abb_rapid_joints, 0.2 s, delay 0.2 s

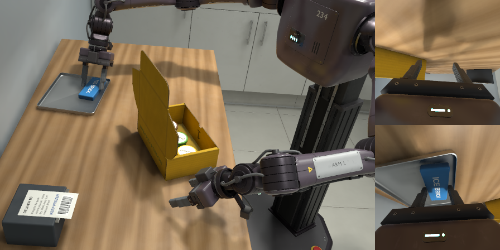R joints 67 50 -60 36 -73 8 24, 625 -454 28, 32 35 -88, -72 69 1, 54. L joints 43 36 -33 70 -68 -3 30, 625 148 43, 31 -68 -67, 91 41 0, 80. Torso joints 734. Base. Camera 1077 735 784, -48 -65 -58, -84 54 10
T_ROB_R: MoveAbsJ [67.4,49.6,-60.2,35.7,-73.3,7.7,24.1], vmax, fine, tool0;
T_ROB_R: g_MoveTo 53.6;
T_ROB_L: MoveAbsJ [43.0,35.8,-33.4,70.3,-68.0,-2.9,30.5], vmax, fine, tool0;
T_ROB_L: g_MoveTo 79.6;
Set_torso [734.4];
Set_base [0.0,0.0,0.0];

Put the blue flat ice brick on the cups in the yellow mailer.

T_ROB_R: MoveAbsJ [68.3,50.2,-64.3,37.0,-71.6,10.5,25.9], vmax, fine, tool0;
T_ROB_R: g_MoveTo 50.7;
T_ROB_L: MoveAbsJ [43.0,35.8,-33.6,70.1,-67.7,-2.7,30.2], vmax, fine, tool0;
Set_torso [748.2];
